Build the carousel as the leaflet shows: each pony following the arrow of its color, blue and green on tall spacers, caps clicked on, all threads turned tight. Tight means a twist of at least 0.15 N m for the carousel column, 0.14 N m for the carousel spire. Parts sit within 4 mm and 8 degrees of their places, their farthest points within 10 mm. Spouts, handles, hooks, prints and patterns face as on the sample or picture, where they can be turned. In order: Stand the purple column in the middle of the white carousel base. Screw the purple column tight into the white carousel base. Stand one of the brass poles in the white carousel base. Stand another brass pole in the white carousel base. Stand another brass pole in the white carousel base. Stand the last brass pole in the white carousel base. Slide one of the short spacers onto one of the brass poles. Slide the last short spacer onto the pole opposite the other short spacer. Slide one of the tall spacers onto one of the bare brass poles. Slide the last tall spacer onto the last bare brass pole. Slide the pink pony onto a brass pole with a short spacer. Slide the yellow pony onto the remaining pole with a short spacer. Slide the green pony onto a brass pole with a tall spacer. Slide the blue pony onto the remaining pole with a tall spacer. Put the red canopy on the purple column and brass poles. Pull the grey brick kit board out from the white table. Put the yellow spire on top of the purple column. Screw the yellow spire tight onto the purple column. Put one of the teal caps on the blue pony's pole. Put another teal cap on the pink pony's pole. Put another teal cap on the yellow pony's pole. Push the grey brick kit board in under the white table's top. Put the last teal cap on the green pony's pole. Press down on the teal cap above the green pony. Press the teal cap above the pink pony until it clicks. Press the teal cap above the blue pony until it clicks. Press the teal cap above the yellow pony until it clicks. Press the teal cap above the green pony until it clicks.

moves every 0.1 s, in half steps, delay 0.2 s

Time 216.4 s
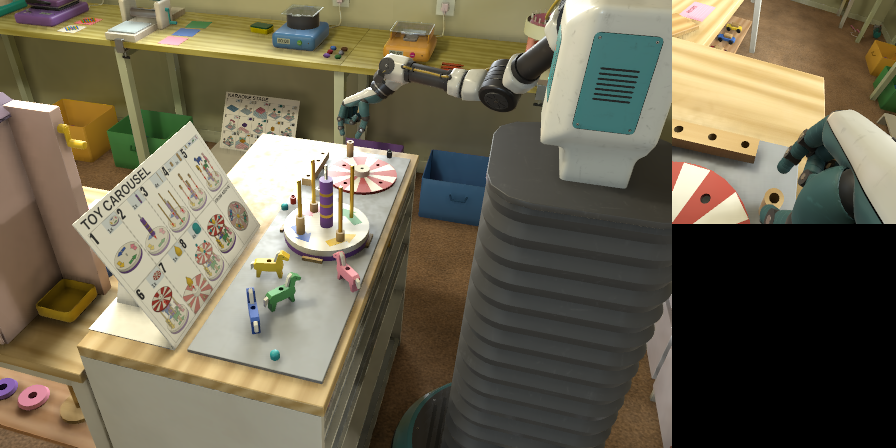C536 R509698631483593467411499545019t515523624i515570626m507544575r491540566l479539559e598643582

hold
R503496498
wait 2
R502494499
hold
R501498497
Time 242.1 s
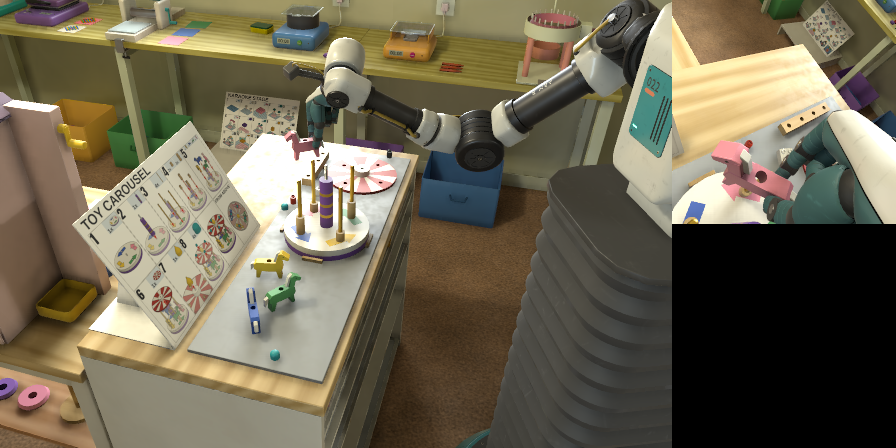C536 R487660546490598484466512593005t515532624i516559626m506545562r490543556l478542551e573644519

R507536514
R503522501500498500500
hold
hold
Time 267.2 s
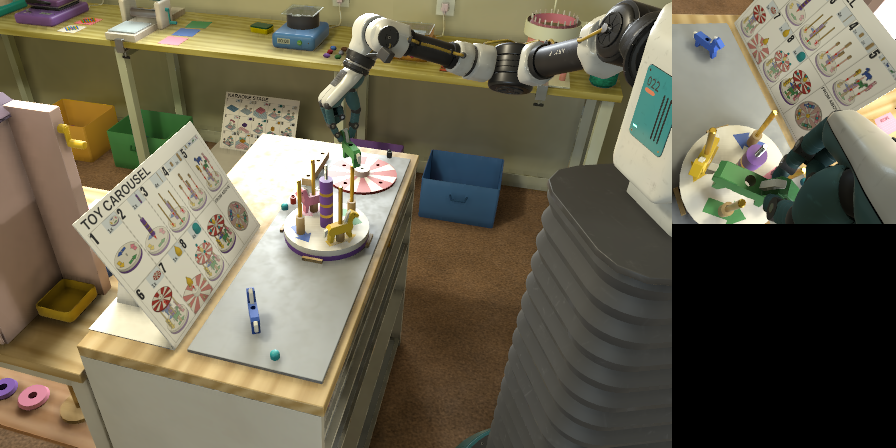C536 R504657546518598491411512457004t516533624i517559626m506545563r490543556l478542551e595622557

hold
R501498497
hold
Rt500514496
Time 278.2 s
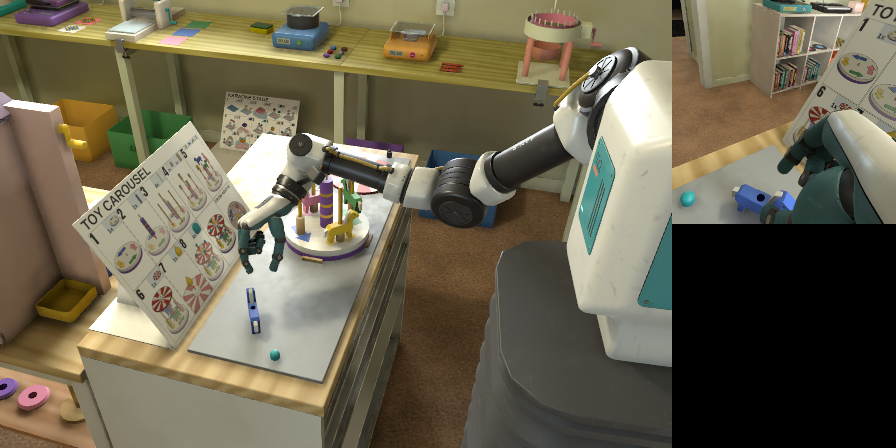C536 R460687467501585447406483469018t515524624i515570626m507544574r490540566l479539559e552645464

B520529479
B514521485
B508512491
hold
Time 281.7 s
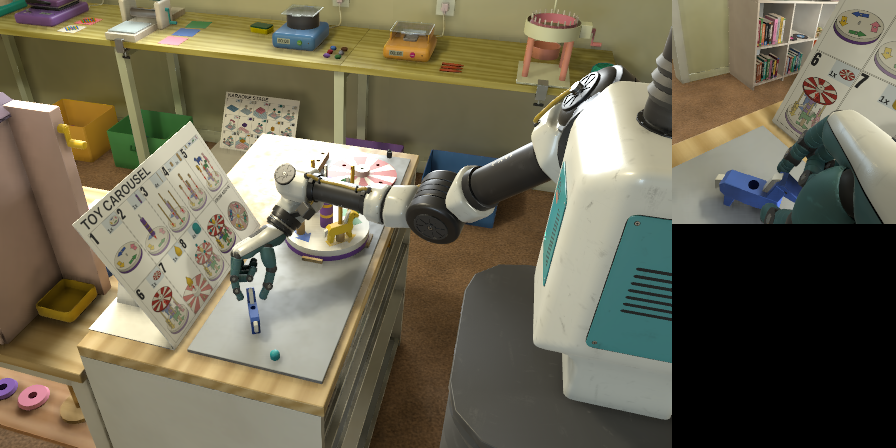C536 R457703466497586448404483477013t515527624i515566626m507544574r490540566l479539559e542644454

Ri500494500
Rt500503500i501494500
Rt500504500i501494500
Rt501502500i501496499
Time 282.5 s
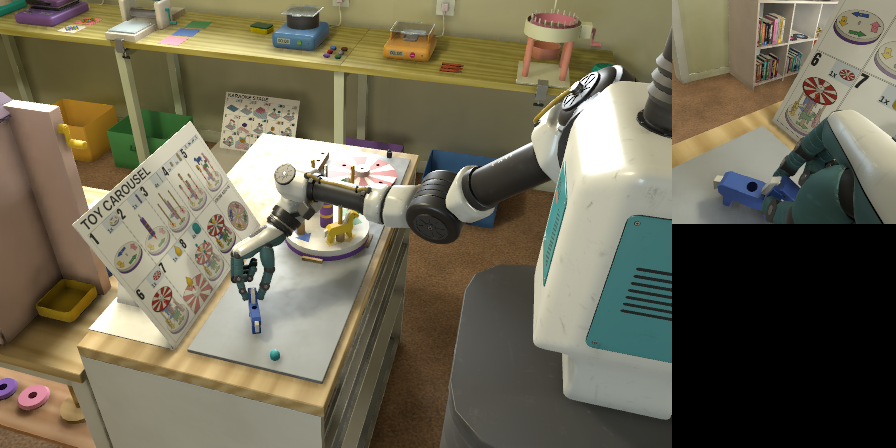C536 R457703466497586448404483477005t515531624i516558626m507544572r490540564l479539558e542644454

Rm500500497r500500497l501501497
Rt502515496m500500497
Ri502485495m500500497r500500497l500500498
R501492497
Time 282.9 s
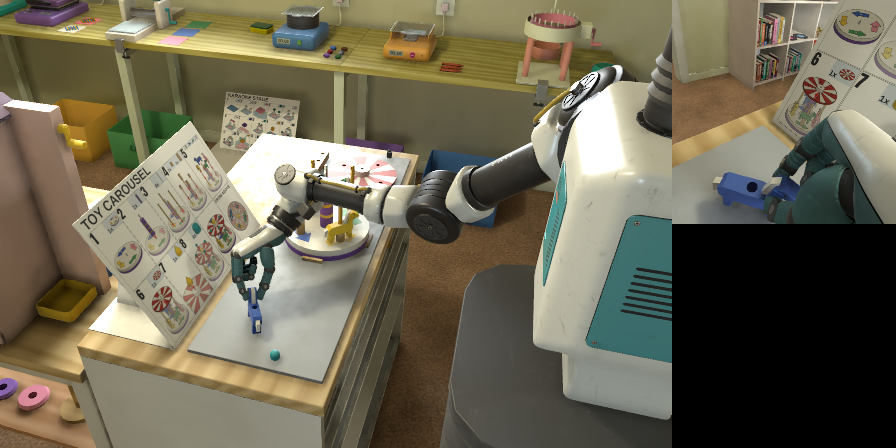C536 R457703466497586448404483477004t515531624i517557625m507544569r490540561l479540555e542644454

R502472499500502500500t502515495m500500497r500501497l500500498
R504454502500506500500
R509454511500518500500m500500497l500501498
R514466517497532499500
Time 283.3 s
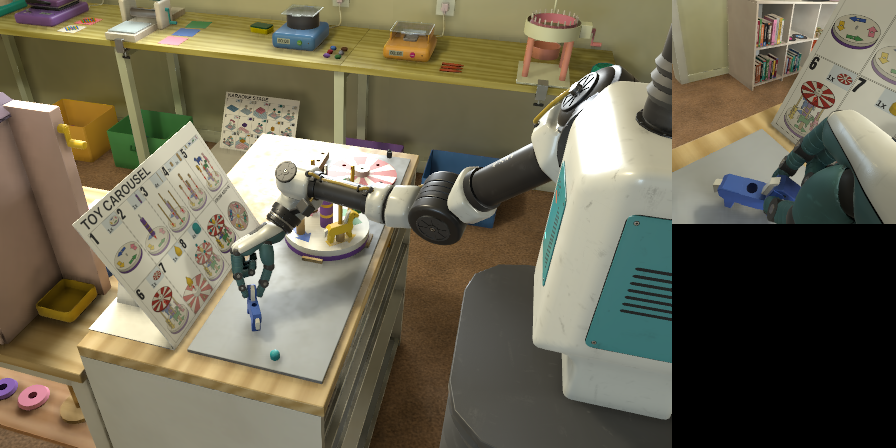C536 R457698467497586449404483478004t515532624i517557626m507544565r490541558l479540552e545645454

R517474522497538499500t503515496m500501498r499501499l500501499
R516476523497540499500
R514476522497540499500
R514476522497540499500t503516495i502486495r500502499l500501500
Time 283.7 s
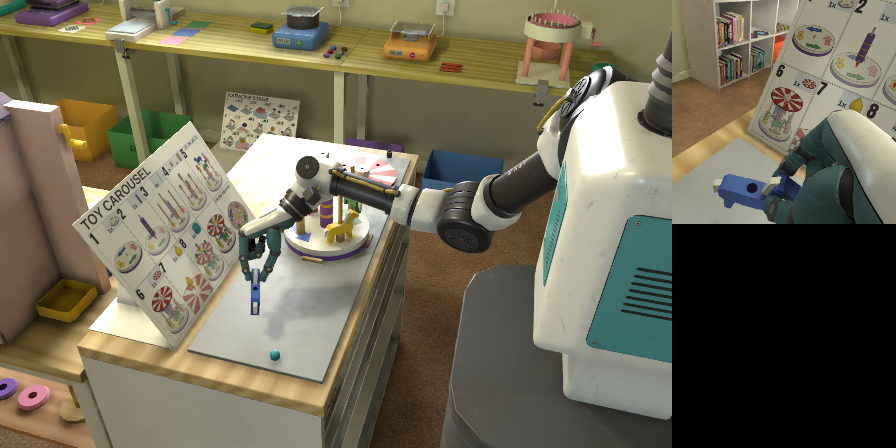C536 R459693471484585450401484503005t515531624i517557626m507545563r490541557l478541551e559651455

R516476520497540499500
R516478520498540501500
R516478520498540501500
R514478522497540499500
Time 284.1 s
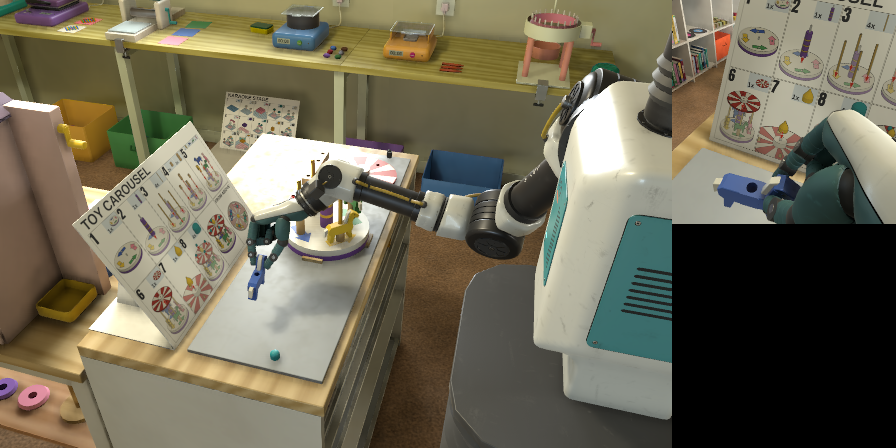C536 R462688477471584455407484532005t515532624i517558626m507545563r490543556l478542551e570654454

R514478522497540499500
R513478520499540498500
R513478520499540498500
R513478520497540499500
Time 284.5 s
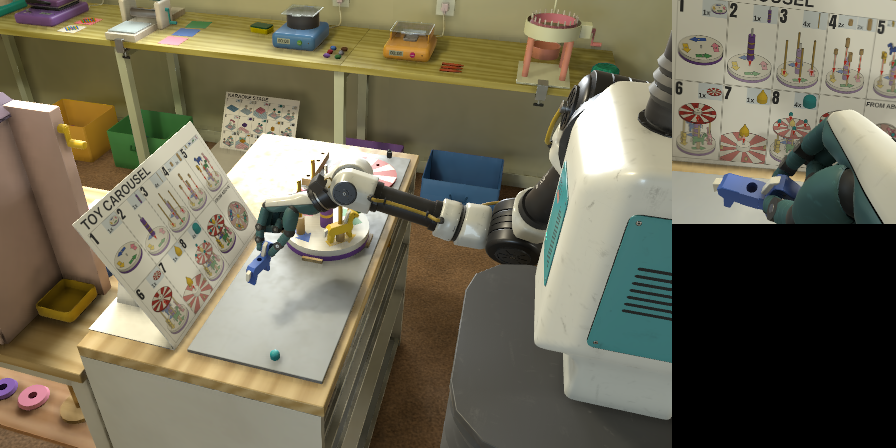C536 R464684482459584464419485557005t515532624i517558626m507545563r490543556l478542551e577657451

R513478520497540499500
R513478520499540498500
R512478521499540498500
R512478521497540499500
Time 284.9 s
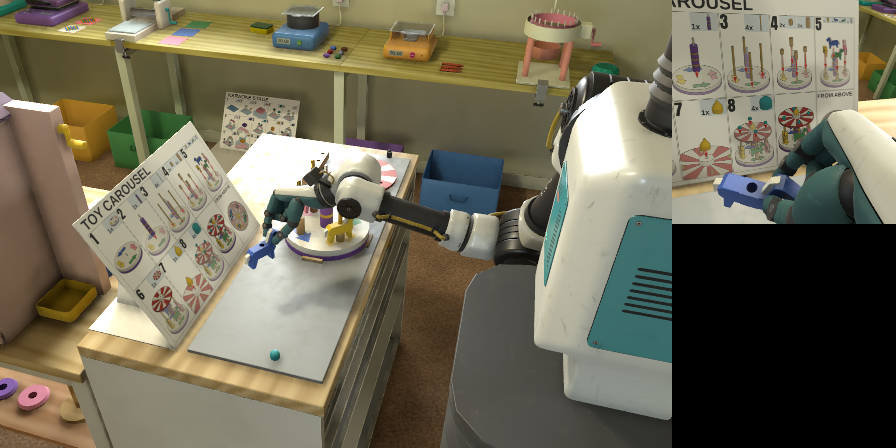C536 R467680487451584476439487578005t515532624i517558626m507545563r490543556l478542551e578659447

R512476521497540499500
R512478521499540498500
R512478521499540498500
R511478519499540498500
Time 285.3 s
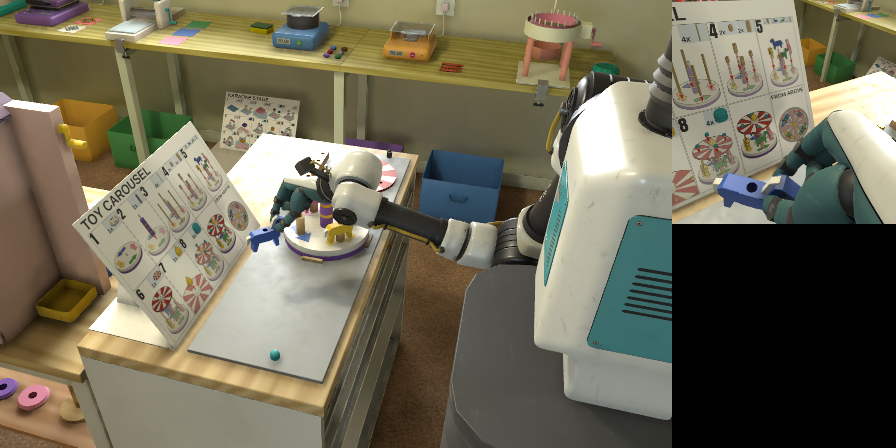C536 R469676493446584490464489593005t515532624i517558626m507545563r490543556l478542551e575661443

R511478519499540498500
R511478519499540498500
R512478521499540498500
R511476519497540499500t504515495
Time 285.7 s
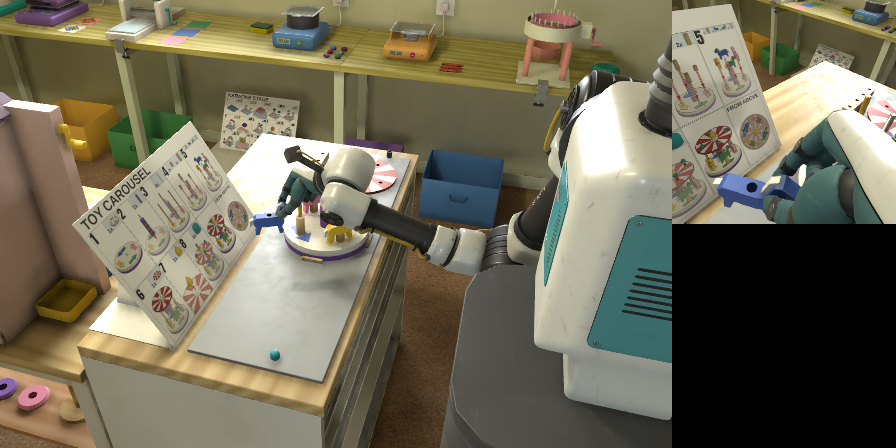C536 R472672498446584504492490599005t515532624i517558626m507545563r490543556l478542551e569661439

R511476519497540499500
R511476519499540498500
R510478522499540498500
R509478521499540498500
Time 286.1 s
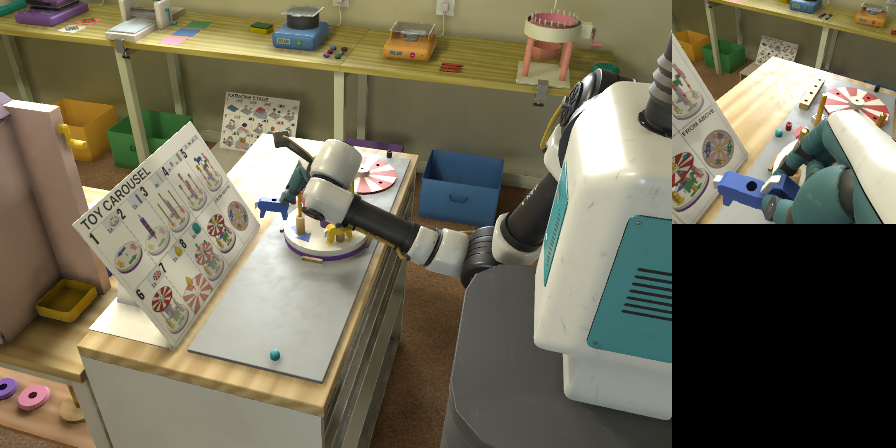C536 R474668503450585518521492597004t517532624i517558626m507545563r490543556l478542551e560660437

R509476521499540498500
R509476521499540498500
R512476521497540499500
R512476521497540499500
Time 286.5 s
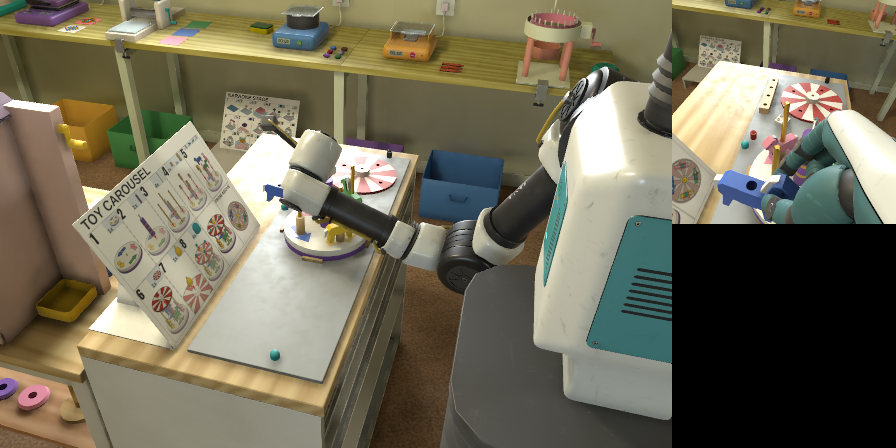C536 R477664509458585531548492587004t517532624i517558626m507545563r490543556l478542551e550656437

R510476522499540498500
R509476521499540498500
R509476521499540498500
R510478522499540498500
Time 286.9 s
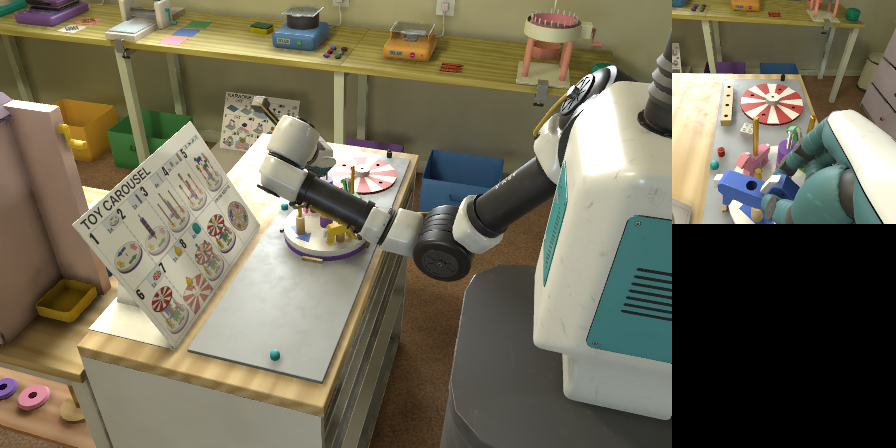C536 R479659514469586540572493570004t517532624i517558626m507545563r490543556l478542551e541650440

R510484522497538499500
R511496519497534499500
R508516512499522498500t501515495
R505532504500512500500
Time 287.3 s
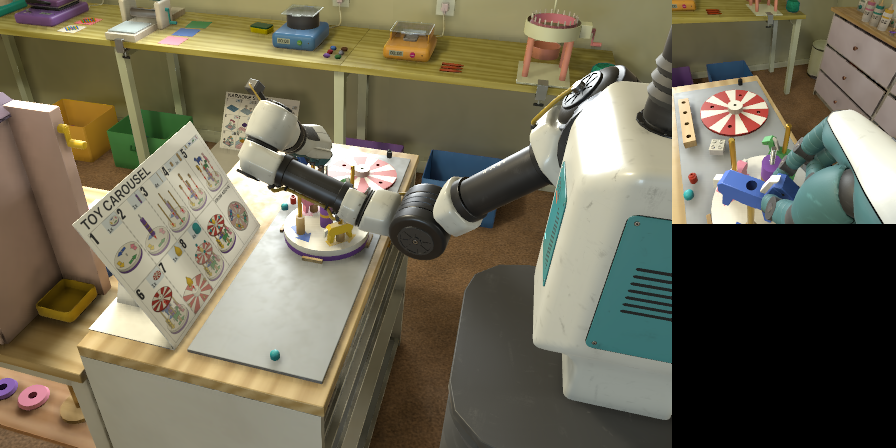C536 R481657519481587546588494548004t517532624i517558626m507545563r490543556l478542551e532642444

R502526499
hold
hold
hold
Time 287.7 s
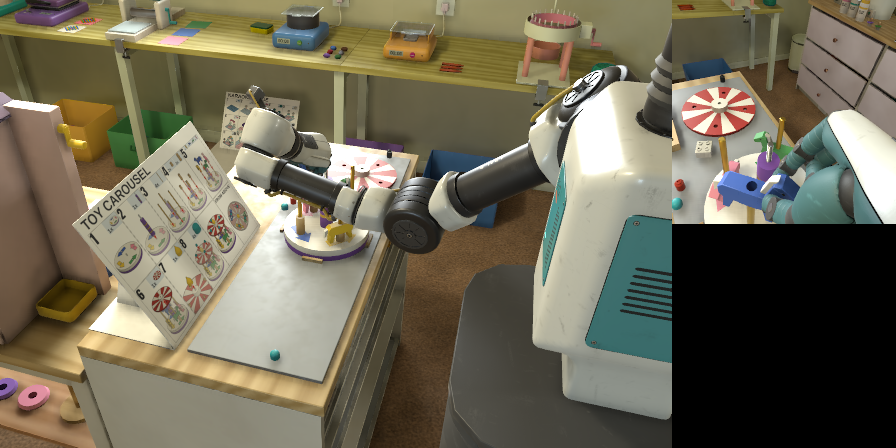C536 R482662520484587547590494543004t517532624i517558626m507545563r490543556l478542551e532642444

R501500494502496496500
R501504494506494494500
R499510496507494493500
R501512497507494496500
R502516496
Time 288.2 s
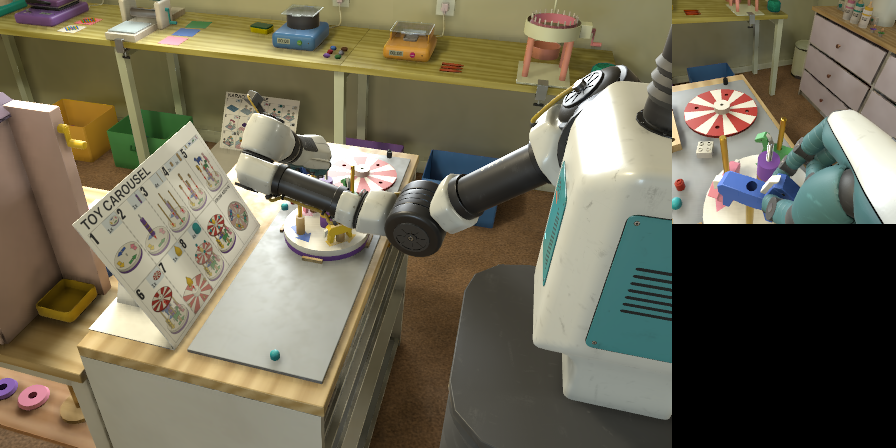C536 R482664520485586549588489545004t516532624i517558626m507545563r490543556l478542551e532643443

R502516496
hold
R501500497
hold
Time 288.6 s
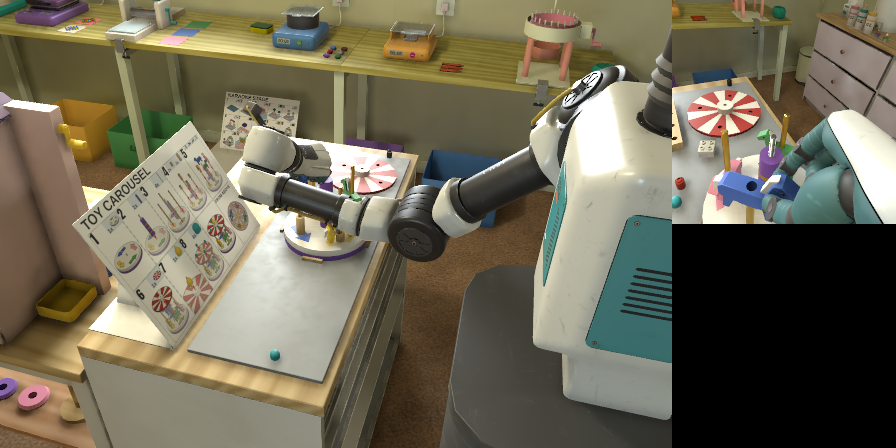C536 R482668520485586550588488547004t516532624i517558626m507545563r490543556l478542551e533644442

hold
R502512499
R502530499
R501548497
R501556497
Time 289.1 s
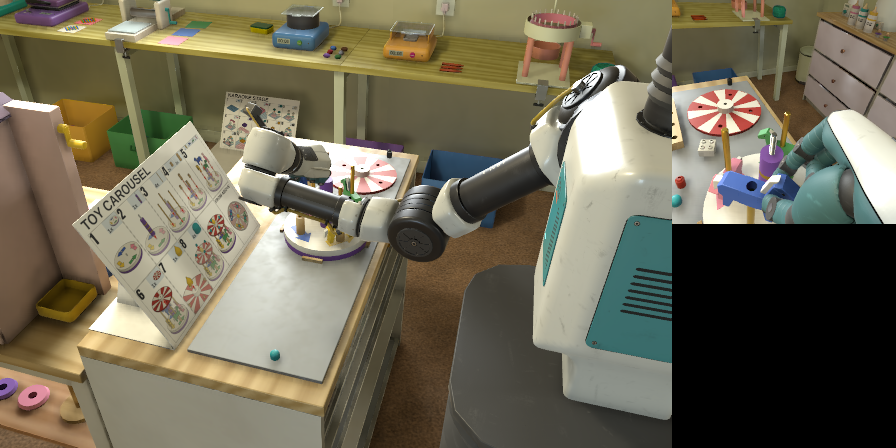C536 R482670520485586550588488547004t516532624i517558626m507545563r490543556l478542551e533644442

R502562496
R503560498
R502548496
R501532497500500500500
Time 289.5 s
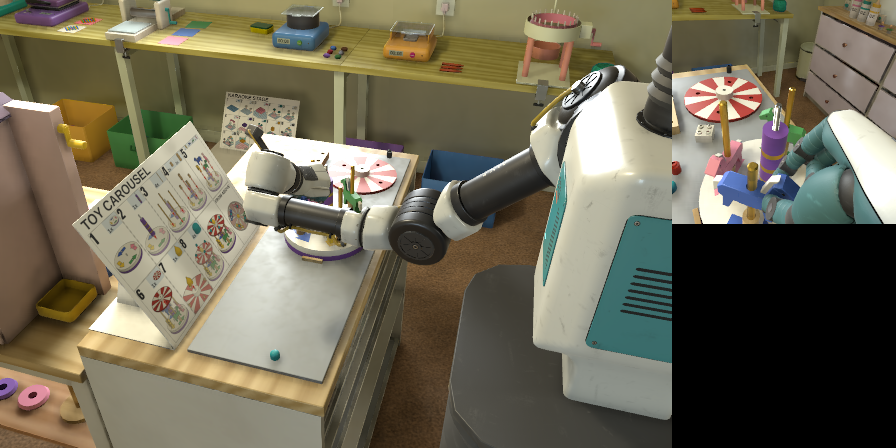C536 R481682520485586550588488547004t516532624i517558626m507545563r490543556l478542551e533645441

R501514497
hold
hold
hold
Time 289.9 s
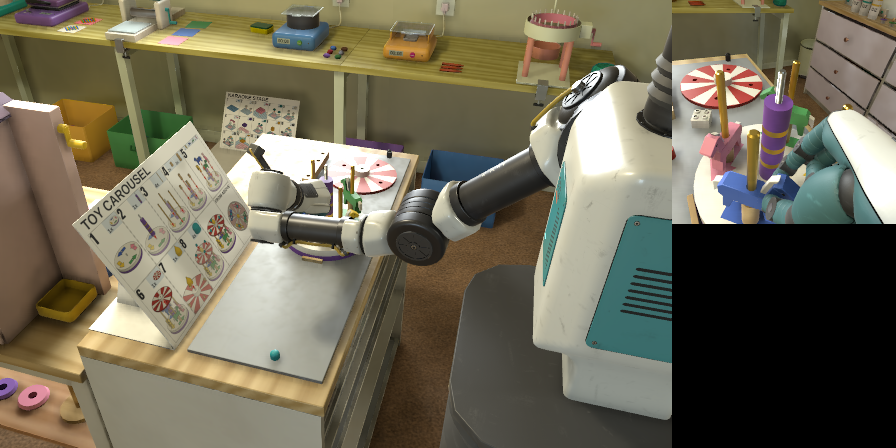C536 R481689520486586550588488547004t516532624i517558626m507545563r490543556l478542551e533644440

Rt500508498i500492497
Rt501500500i500499500
Rt500498500i500502500
Rt500496500i500504500
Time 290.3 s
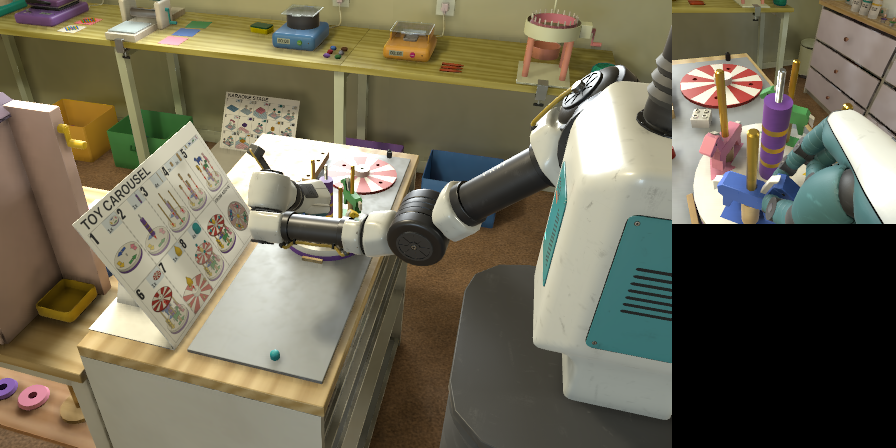C536 R481689520486586549588488547005t516531624i516558626m507545563r490543556l478542551e533645440

Rt500492499i500511499m500500502r500499502l500499501
Rt499492500i499510499m500497504r500497503l500500503
Rt499498500i499506500m500500505r500499505l500499504
Ri499501500m500500506r500499503l501497504
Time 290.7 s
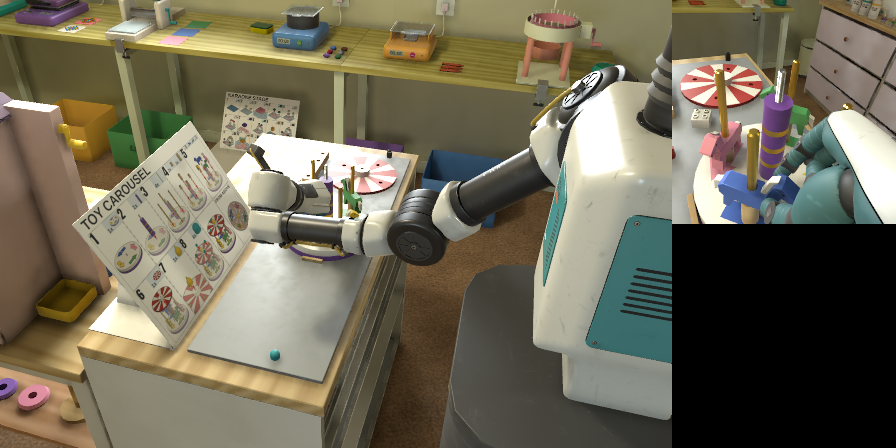C536 R481689520486586550588488547015t516525624i516565626m507545564r490542557l478541552e533645440

R502484499m500500506r500500502l501498505
R502462499m500500503r500499505
R503438498m499500502
R502420496m499500502l500500502
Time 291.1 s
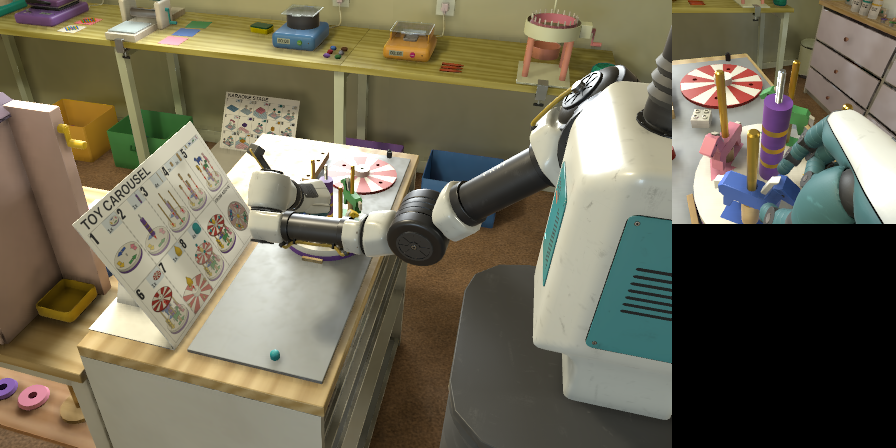C536 R481687520485586550588488547016t515525624i515569625m507543571r490541561l478539557e533645441

R501420497r500500502
R502434499m500500502
R502456499
R501478497
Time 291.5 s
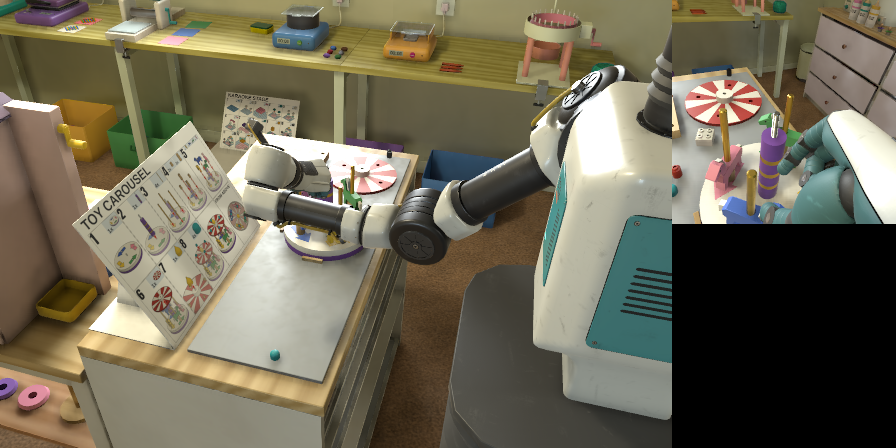C536 R481673520485586549588488547016t515525624i515569625m506543573r490540566l478539560e533644442

hold
hold
hold
Rt499496501i500505501m500500505
Rt499485502i500515502m499504521
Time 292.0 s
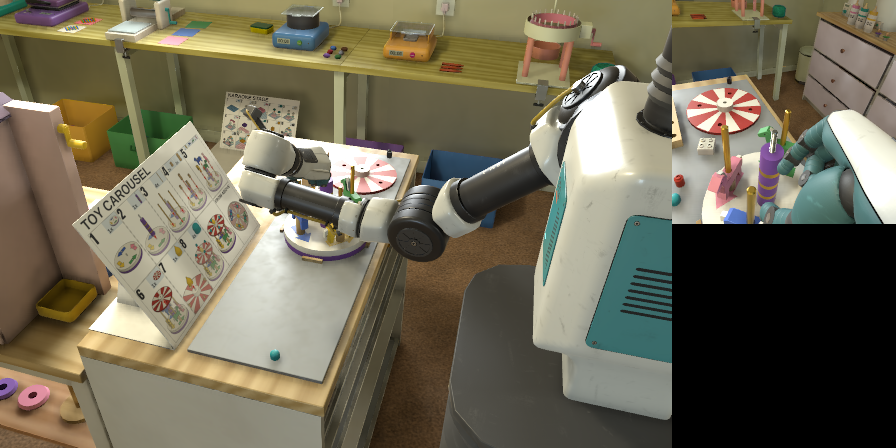C536 R482669520486586549588488547016t515525624i515569625m506543574r490540566l478539560e533644442

Rt500473501i503527501m498525543
Rt500469498i506529498m499549545
Rt501477496i504520497m501557528
Rt500488497i506511497m502536508
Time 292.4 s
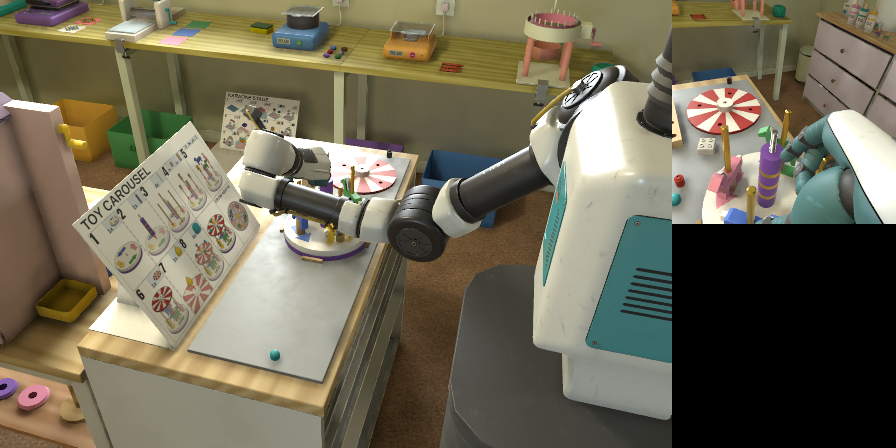C536 R481669520486586549588488547065t515500626i518595627m504565617r490540566l478539560e533644442

Rm502520500
Rt500498500
hold
Rm500501500
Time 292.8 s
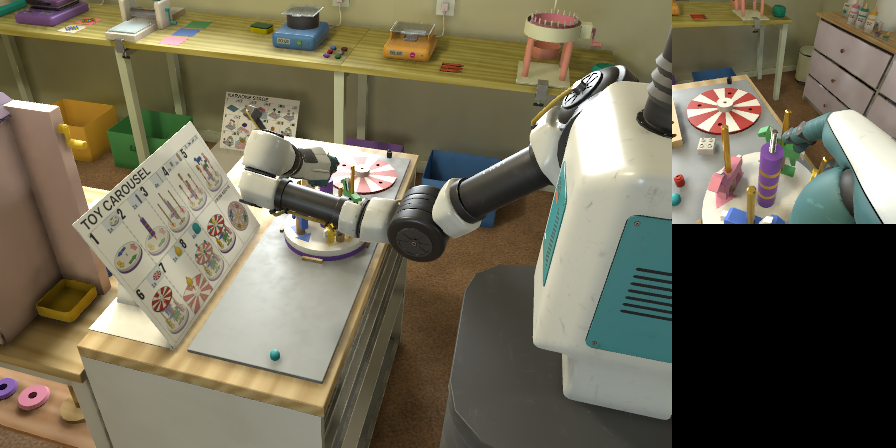C536 R481669520486586549588488547096t515488623i523603625m507605625r490540566l478539560e533644442

R502492499t500506502i500496500m500494500
R502480499t500513502i500490500m500488500
R501466497t500513501m500488500
R502460496t500511500m500488500
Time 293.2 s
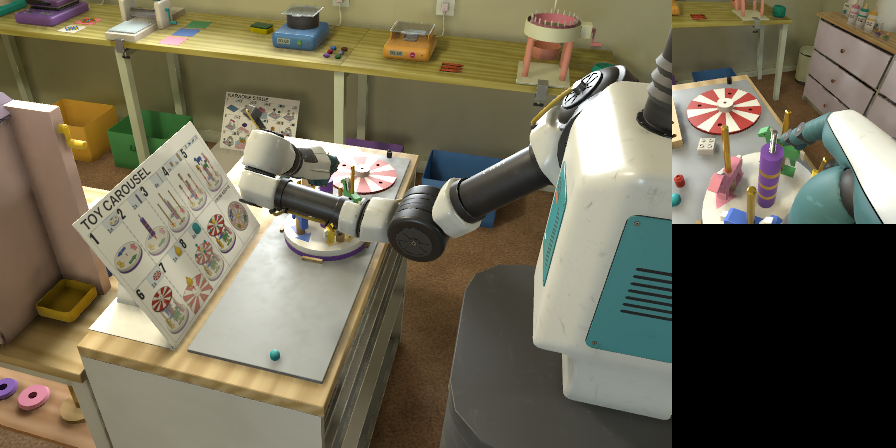C536 R482668520486586549588488547090t515493625i523597627m507601625r490540566l478539560e533644442

R502464496t500508499i500493499m500488500
R502476499t499500500i501500500m500499500
Rt500505500i500496500m500498500r500500499l501500499
Rt500505500i500496500m500496500r499500500l501500500
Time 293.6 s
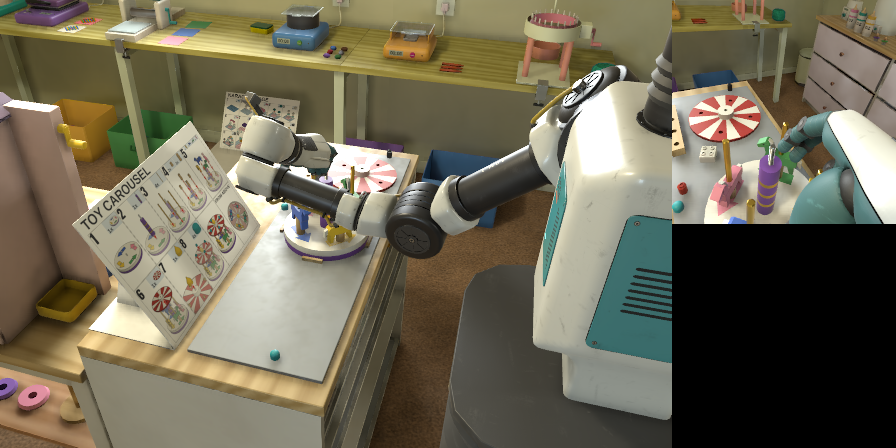C536 R481661520485586549588488547068t515505624i523588626m507587625r490540566l478539560e532643443

Rt500504500i500496500m500495500r500500501
R502496496t500503500i500496500m500496500r500500501
Rt500504500i500498500r500500499
Rt500501500r500500499 B499498500
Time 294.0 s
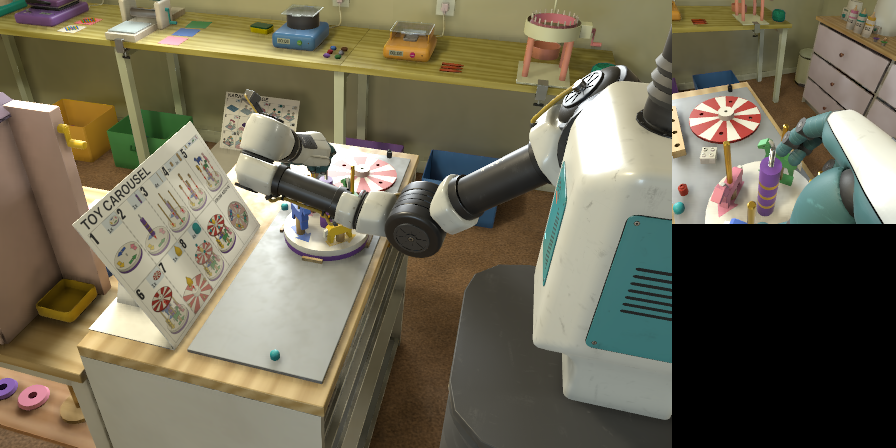C536 R481661520486586549588488547061t515509625i524585626m507584626r490540566l479539560e532643443

Rt500503500i500498500m500497500 B498496502
Rt500499500i500499500m500499500 B497493503
B495489505
Rt500499500m500501500 B493485506
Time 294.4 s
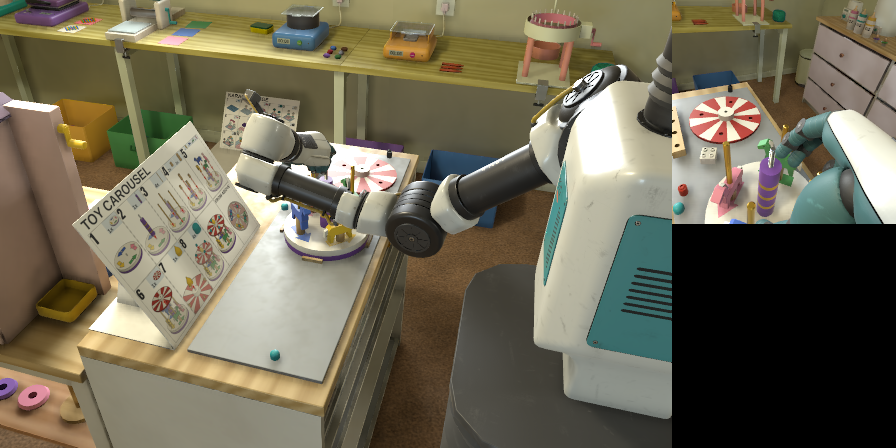C536 R482661521485586549587488547056t515511625i524583626m507582626r490540566l479539560e533643444

B491482507
B490480508
B489477510
B488473512
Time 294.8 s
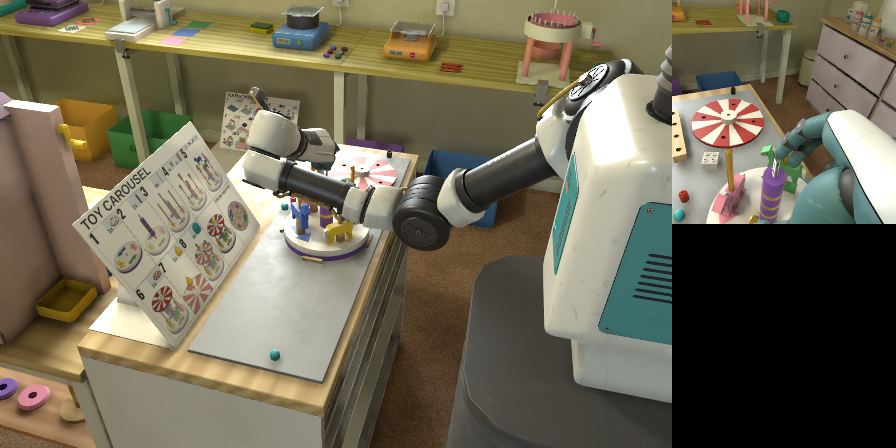C536 R484661525484586549586488549057t515510625i524583626m507583626r490540566l479539560e537643450

B487470513
B486468513
B484466514
B483464515
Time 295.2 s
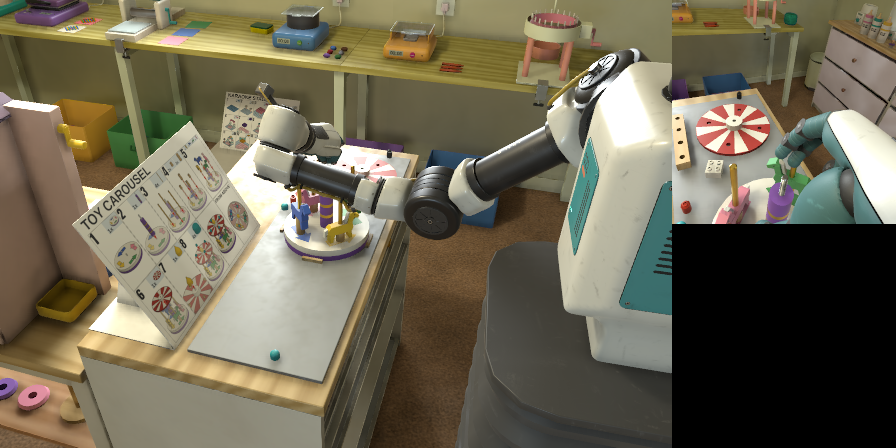C536 R487661532483586548585488552057t515510625i524583626m507583626r490540566l479539560e542643458

B482462517
B482460517
B481458518
B480456518
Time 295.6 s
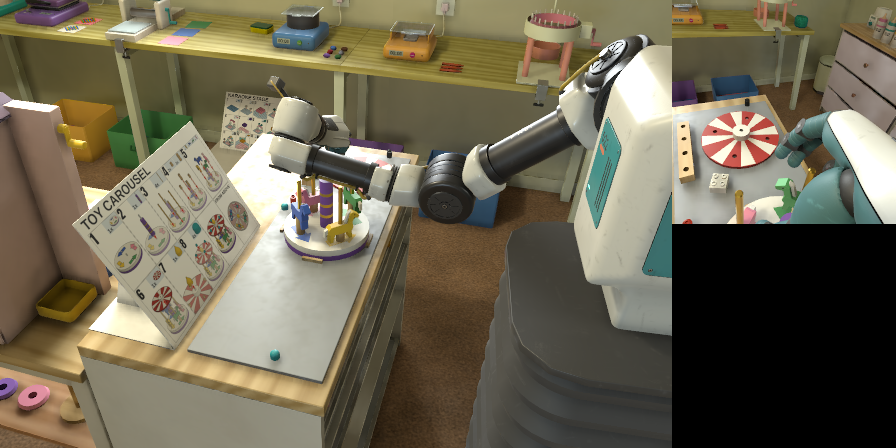C536 R491661541480586548582488556057t515510625i524583626m507583626r490540566l479539560e549643470

B480455519
B480455519
B479454520
B479454519
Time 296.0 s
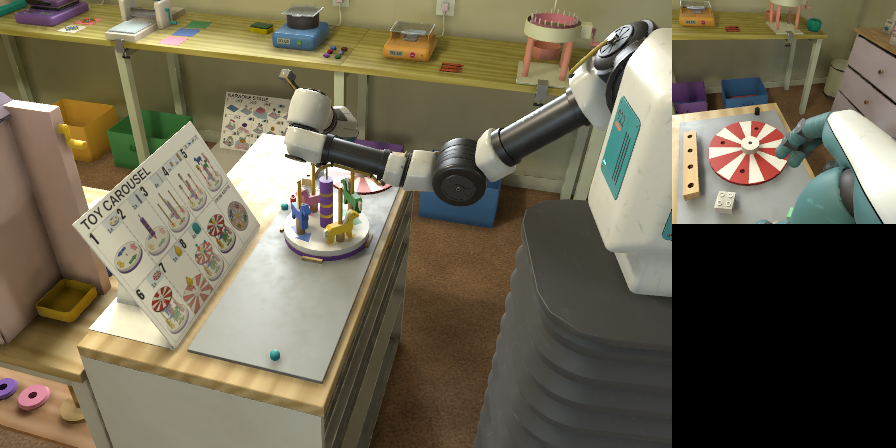C536 R494661552478586546579488560057t515510625i524583626m507583626r490540566l479539560e557643485

B479454519
B479454519
B479454520
B479455519
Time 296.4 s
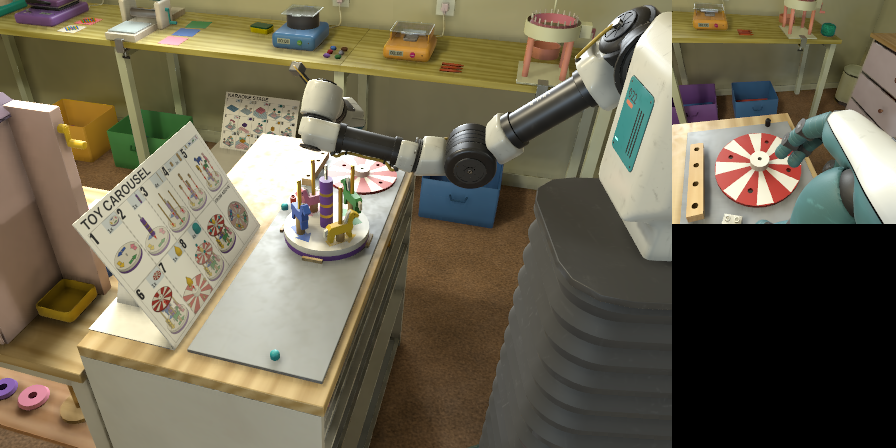C536 R498661564475586545575488565057t515510625i524583626m507583626r490540566l479539560e564643500

B480456519
B480457518
B481459517
B482460517
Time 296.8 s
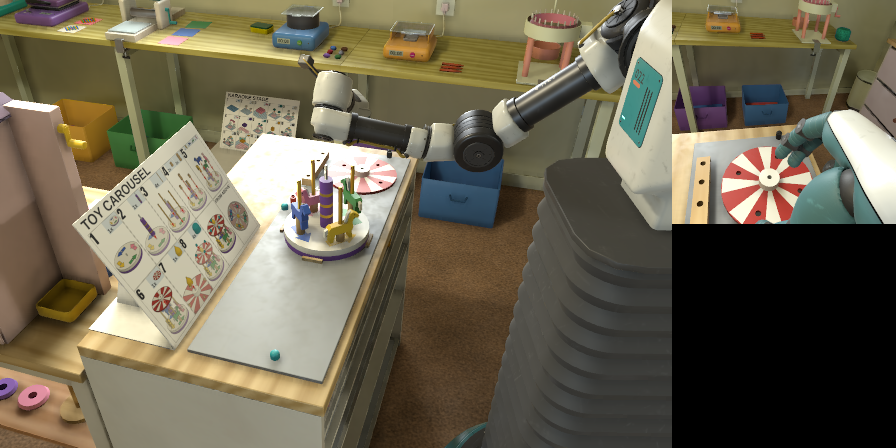C536 R500661575473586544572488569057t515510625i524583626m507583626r490540566l479539560e570643515

B483462516
B484465515
B485467514
B486469513
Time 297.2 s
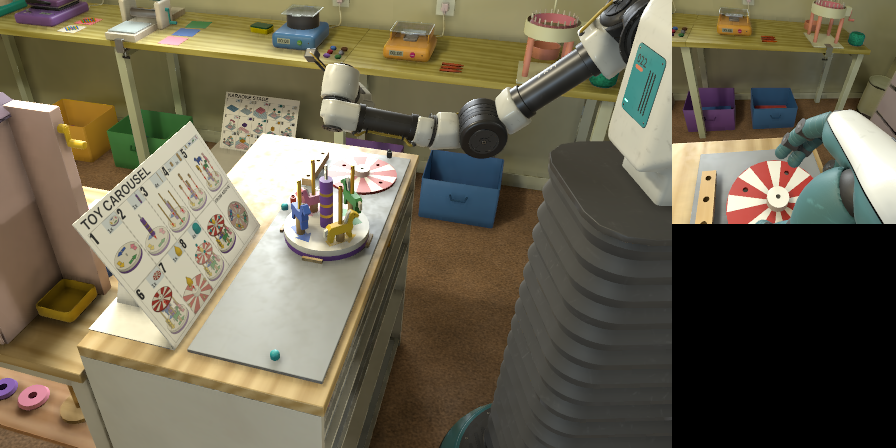C536 R502661585471586542568488572057t515510625i524583626m507583626r490540566l479539560e574643528

B487472512
B488474511
B489477510
B491480508
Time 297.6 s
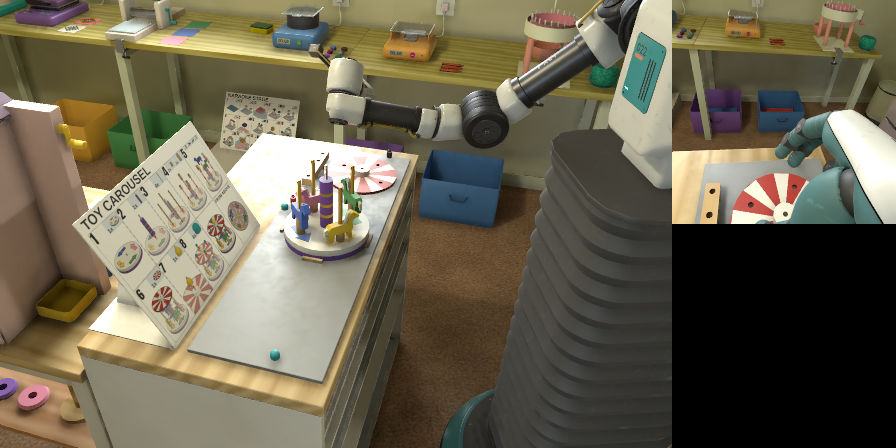C536 R503661592469586541566488574057t515510625i524583626m507583626r490540566l479539560e577643538

B493484507
B494488505
B495491504
B497494502
